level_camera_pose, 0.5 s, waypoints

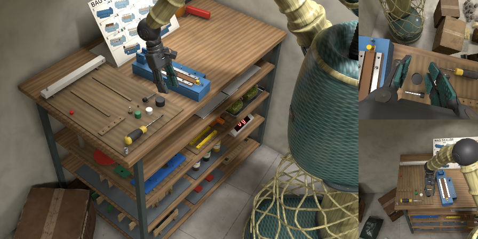R -38 1160 1366, 29 92 -28, -70 1 -71, 45. Base. Camera 1276, 0 70 71, 100 0 0
R490790592529592472430501429045 B500500500

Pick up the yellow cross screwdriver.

R476790570566575502503500400045
